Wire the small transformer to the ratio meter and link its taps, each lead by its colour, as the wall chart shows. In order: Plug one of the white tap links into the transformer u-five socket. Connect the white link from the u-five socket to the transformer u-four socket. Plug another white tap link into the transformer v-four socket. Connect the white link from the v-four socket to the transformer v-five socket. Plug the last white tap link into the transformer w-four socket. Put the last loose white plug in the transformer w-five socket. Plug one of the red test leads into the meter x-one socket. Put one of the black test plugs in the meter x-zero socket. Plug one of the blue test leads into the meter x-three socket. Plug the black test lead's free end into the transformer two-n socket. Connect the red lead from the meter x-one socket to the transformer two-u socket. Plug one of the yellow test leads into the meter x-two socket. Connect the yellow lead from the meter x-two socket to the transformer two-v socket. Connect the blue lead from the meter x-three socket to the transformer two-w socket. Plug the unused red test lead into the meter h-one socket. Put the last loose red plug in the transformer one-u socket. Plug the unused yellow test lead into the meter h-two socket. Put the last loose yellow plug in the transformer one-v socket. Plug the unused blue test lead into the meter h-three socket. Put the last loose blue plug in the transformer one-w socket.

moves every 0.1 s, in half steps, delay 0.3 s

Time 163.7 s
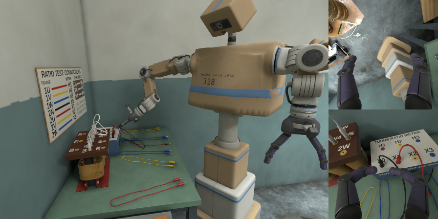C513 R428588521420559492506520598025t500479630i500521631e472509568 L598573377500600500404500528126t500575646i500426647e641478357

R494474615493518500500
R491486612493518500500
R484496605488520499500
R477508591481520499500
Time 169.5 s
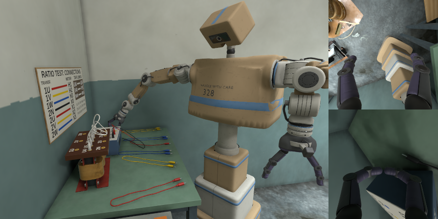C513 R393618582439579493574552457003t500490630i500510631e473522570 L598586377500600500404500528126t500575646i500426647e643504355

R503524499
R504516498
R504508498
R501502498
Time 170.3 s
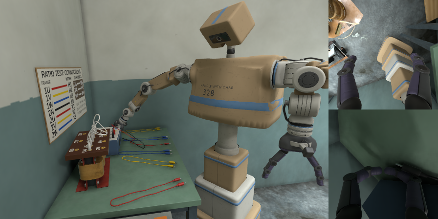C513 R392628581436577497566552446003t500490630i500510631e473535564 L598586377500600500404500528126t500575646i500426647e643504355

R533500523489514495500
R539500524487518494500i500502500
R542500524486520495500
R541500521485522494500i500502501
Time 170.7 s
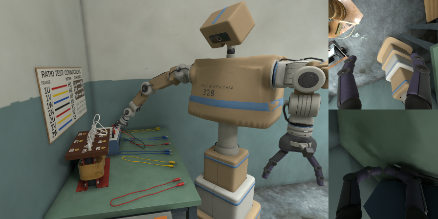C513 R395629583436577497563550440002t500490630i500509630e474533567 L598586377500600500404500528126t500575646i500426647e643504355

R542502519483524493500 L503498499
R542502517483526493500
R543502515482528495500
R544502513480532494500
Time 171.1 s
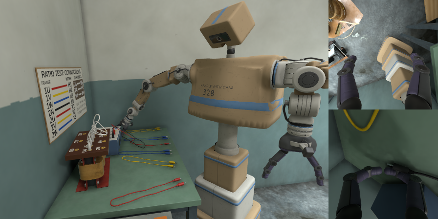C513 R402629588439579498556541428003t500490630i500510630e475530570 L598586377500600500404500528126t500575646i500426647e643504355

R545502509480534494500
R544500506482534495500
R547500506482536495500
R548498501480538494500
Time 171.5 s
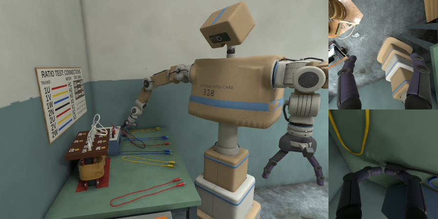C513 R411631591443582500540528413003t500490630i500510630e476526573 L598586377500600500404500528126t500575646i500426647e643504355

R547498498479540495500
R545496495481538496500
R541492494483536496500i500499500
R531478494488528497500
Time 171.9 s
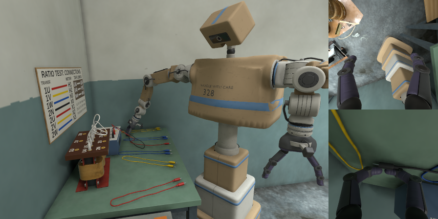C513 R421631592446584503516514402004t500490630i500510631e477521575 L598586377500600500404500528126t500575646i500426647e643504355

R517458497492516497500
R504444498496506499500
R498438499e519442515
R498448499500500500500
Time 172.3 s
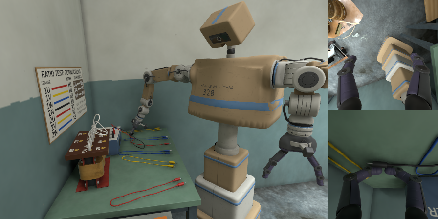C513 R429629591450586506489501401003t500490630i500510631e478513577 L598586377500600500404500528126t500575646i500426647e643504355

R500466500
R500482500
R500490500
hold
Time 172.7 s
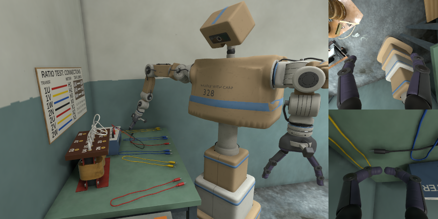C513 R429619591450586506487500401003t500490630i500510631e481504579 L598586377500600500404500528126t500575646i500426647e643504355

hold
hold
R506496499501496498500t500489501i500511500
R511492495503488495500
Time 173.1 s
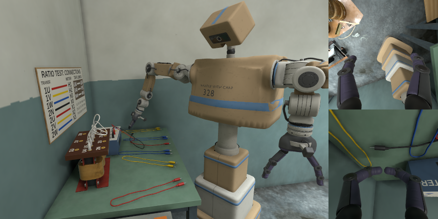C513 R429616591450587506487500401003t500490630i500510631e481502580 L598586377500600500404500528126t500575646i500426647e643504355

R517488490506478492500
R520486485507468490500t500497499
R525486481509460487500
R529484479512454486500
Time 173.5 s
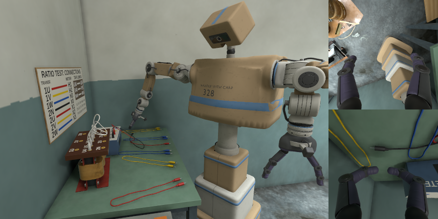C513 R430616590452588505493502400021t500480631i500518631e482502580 L598586377500600500404500528126t500575646i500426647e643504355

R532486478510450485500
R532488478510450485500
R535492478510450485500
R533494477509450484500
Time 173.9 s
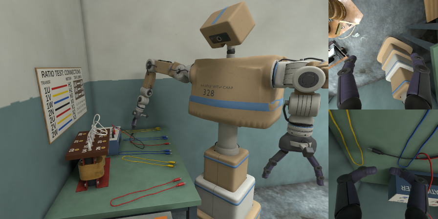C513 R435613586460592498524508403025t500479630i500521631e483497579 L598586377500600500404500528126t500575646i500426647e643504355

R535496478507450486500
R536496479506450487500
R538496480505450486500
R537496482505450486500
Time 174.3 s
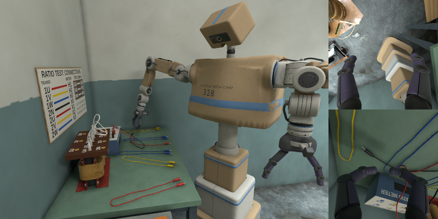C513 R442613581472596492558510419025t500479630i500521631e482493578 L598586377500600500404500528126t500575646i500426647e643504355

R537496482503450488500
R537496482503450488500
R540498484502448487500
R540498484499448487500
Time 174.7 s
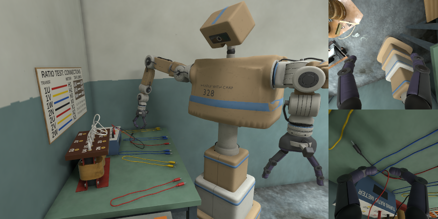C513 R451612576487598488587506451025t500479630i500521631e481491576 L598586377500600500404500528126t500575646i500426647e643504355

R539496486498450489500
R539496486498450489500
R542498488498448489500
R542498488496448488500
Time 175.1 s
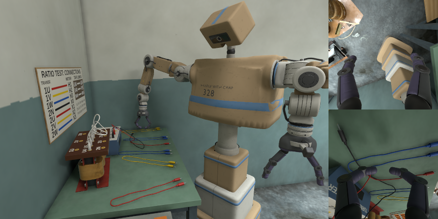C513 R458613573499599486598499482025t500479630i500521631e480490574 L598586377500600500404500528126t500575646i500426647e643504355

R541496489495450489500
R541496489494450488500
R541498489494448488500
R542498492492448487500
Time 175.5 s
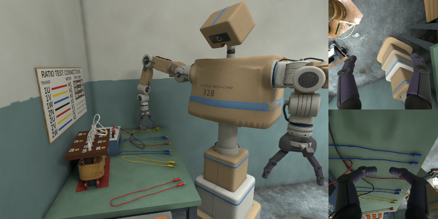C513 R467613570512598486598490520025t500479630i500521631e478490572 L598586377500600500404500528126t500575646i500426647e643504355

R543498493492450487500
R542498495491452489500
R543498493489450488500
R542498495487450487500
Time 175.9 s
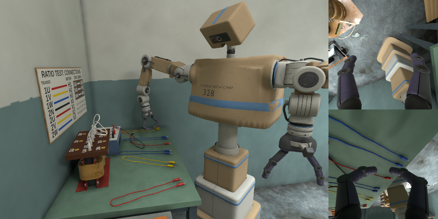C513 R476612569526596488582485555025t500479630i500521631e476490570 L598586377500600500404500528126t500575646i500426647e643504355

R541500497487450487500
R543502498486450488500
R543506498485452487500
R543512498485452487500
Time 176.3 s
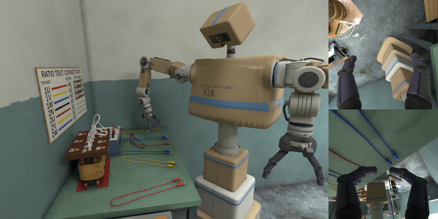C513 R486613567539592493551485584025t500479630i500521631e473493568 L598586377500600500404500528126t500575646i500426647e643504355

R540518498485452487500
R537518499485456490500
R533516498487464491500
R527512499488472492500
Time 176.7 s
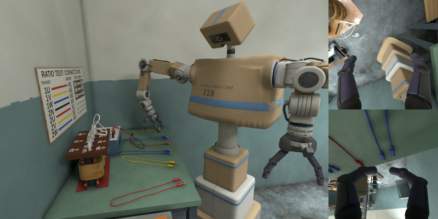C513 R493615567548588498521491597025t500479630i500521631e472496567 L598586377500600500404500528126t500575646i500426647e643504355

R517506500493482495500
R510502500497490498500
R507500500
hold
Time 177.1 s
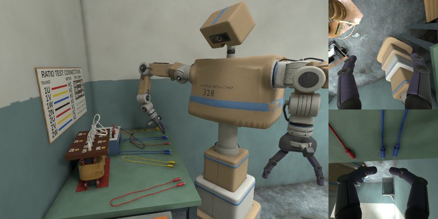C513 R499619567554584502497500600025t500479630i500521631e471503569 L598586377500600500404500528126t500575646i500426647e643504355

hold
hold
R510504500
R522512500
R535522502502498501500
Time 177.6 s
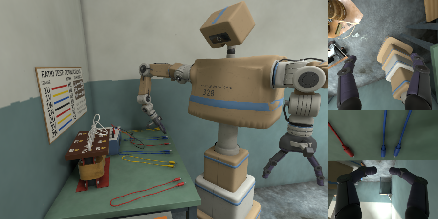C513 R500619567555584503494500600025t500479630i500521631e472504569 L598586377500600500404500528126t500575646i500426647e643504355

R544528503
R543532505
R534532504
R516530501
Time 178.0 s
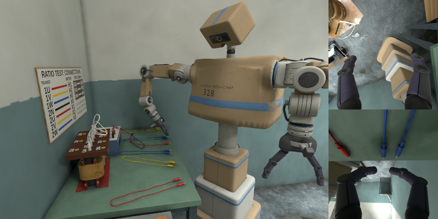C513 R505623567554584504493500600025t500479630i500521631e472507571 L598586377500600500404500528126t500575646i500426647e643504355

R500524500
R486514500
R477506499500498500500
R471500497
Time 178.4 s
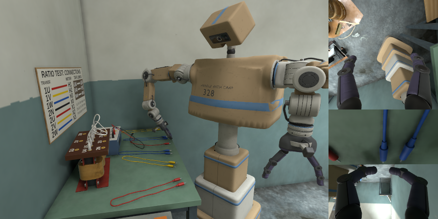C513 R510630568554584504493500600025t500479630i500521631e475515574 L598586377500600500404500528126t500575646i500426647e643504355

R471498497
R475498497
R480500498
R488500499
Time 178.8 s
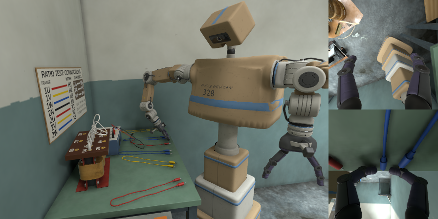C513 R505632567554584504492500600025t500479630i500520631e476519575 L598586377500600500404500528126t500575646i500426647e643504355

R493500500
hold
Rt500500501
R500500500
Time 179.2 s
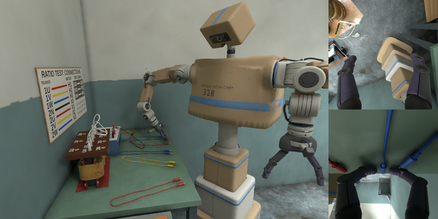C513 R501632567555584504492500600025t500479630i500520630e477520575 L598586377500600500404500528126t500575646i500426647e643504355

hold
hold
Rt500505500i500495500
hold
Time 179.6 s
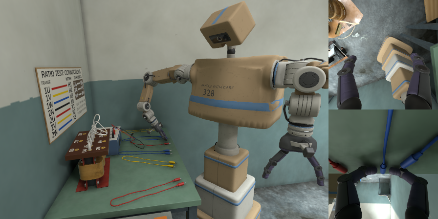C513 R501632567555584504492500600024t500479630i500520630e477520575 L598586377500600500404500528126t500575646i500426647e643504355

hold
R502498501t500502500i500495500
Rt500502501
Rt500503500i500496500
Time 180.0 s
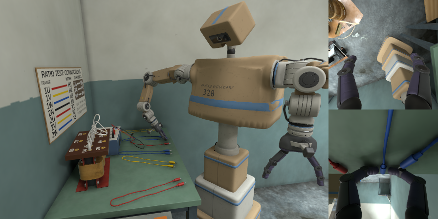C513 R501632567554584504492500600016t500484629i500516630e477520575 L598586377500600500404500528126t500575646i500426647e643504355

Rt500503500i500496500
Rt500499500i500500501
Rt500504497i500491495
Rt500511493i500482488
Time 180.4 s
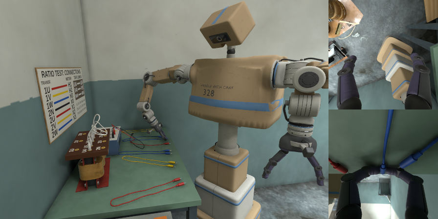C513 R501632567554584504492500600010t500486630i500513630e477520575 L598586377500600500404500528126t500575646i500426647e643504355

Rt500516490i500476482
Rt500512493i500482488
Rt500510495i500485492
Rt500507496i500489494
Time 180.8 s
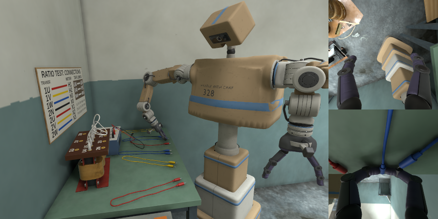C513 R501632567554584504492500600007t500486629i500511629e477520575 L598586377500600500404500528126t500575646i500426647e643504355

Ri500488494
hold
hold
hold
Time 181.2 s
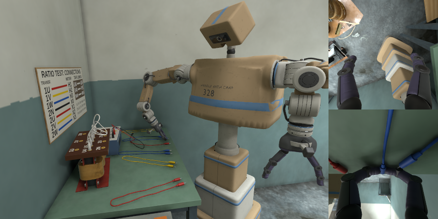C513 R501632567554584504492500600007t500487629i500511630e477520575 L598586377500600500404500528126t500575646i500426647e643504355

R503494499
R503488499
R502476501
R499464502501502503500
R491448503502506508500
R478432504504510512500
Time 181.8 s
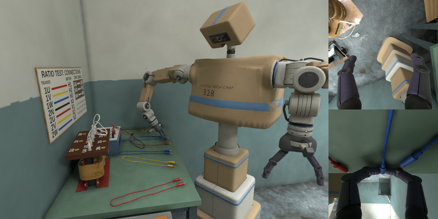C513 R501631567554584504492500600007t500487629i500511630e476519574 L598586377500600500404500528126t500575646i500426647e643504355

R462420506504516519500t500508496i500487492e486392464
R447412510505524528500t500510494i500484490e504384469
R435404514508530535500t500512493i500482488
R429404515508532537500t500513492i500480486
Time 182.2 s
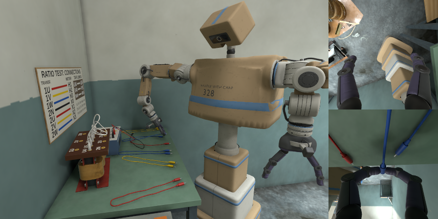C513 R498621568550587504496498600007t500487629i500511630e472504569 L598586377500600500404500528126t500575646i500426647e643504355

R428404513507532539500t500515491i500478484
R425404514507534539500t500516489i500476481
R425406514509534540500
R424408511509532540500i500475481
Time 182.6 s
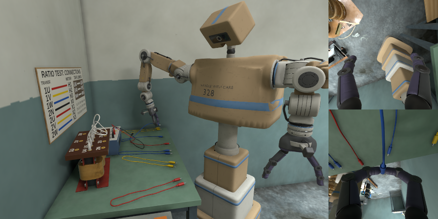C513 R484602570529596502517493598007t500487629i500511630e475479563 L598586377500600500404500528126t500575646i500426647e643504355

R427426511505524535500
R424450508501516534500t500514490i500477483
R424484504497502532500t500515490i500476482
R423510498496490534500t500512492i500480486
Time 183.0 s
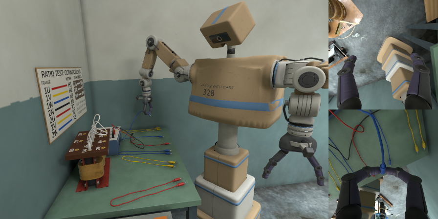C513 R467582572500600504542496591007t500487630i500511630e488460559 L598586377500600500404500528126t500575646i500426647e643504355

R425526492497478537500t500508495i500485491
R429528487498470538500t500510494i500483489
R429522483503466538500t500512492i500481486
R431514480506466541500t500514491i500479484
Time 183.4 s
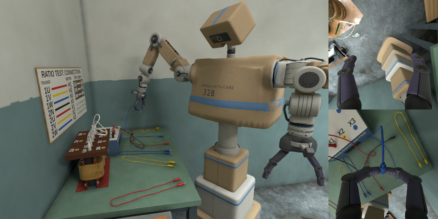C513 R449578573476597503545508589007t500487630i500511630e492460562 L598586377500600501404500528126t500575646i500426647e643504355

R434510479509468543500t500515490i500476482
R435508477513468545500t500516489i500475481
R437508476513472545500t500517489i500474481
R435508475515474545500
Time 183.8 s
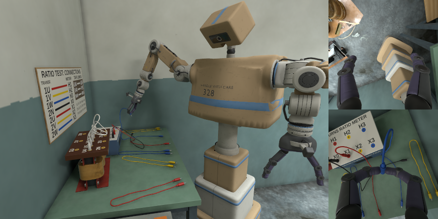C513 R433582569451587496520516597007t500487630i500511630e490469571 L598586377500600500404500528126t500575646i500426647e643504355

R441510476515478542500
R453516480512484535500
R467524485509490526500
R479530488506494516500
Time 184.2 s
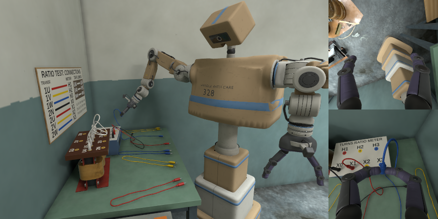C513 R418584564428569490495509599007t500488630i500511631e486482577 L598586377500600500404500528126t500575646i500426647e643504355

R488530492
R495528497t500514491i500478484
R498520499t500510494i500483489
R500512500t500508495i500486491
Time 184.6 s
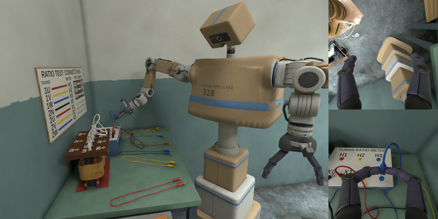C513 R409588561417555488486501599006t500488630i500511631e481496578 L598586377500600500404500528126t500575646i500426647e643504355

R502504501
hold
R503498499502500501500
R503496499
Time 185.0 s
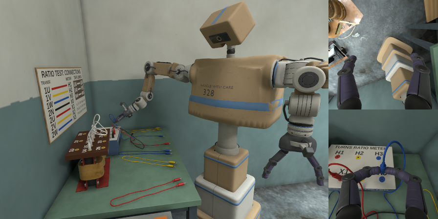C513 R408594561417554488486500599007t500487630i500511631e479502578 L598586377500600500404500528126t500575646i500426647e643504355

hold
hold
hold
hold
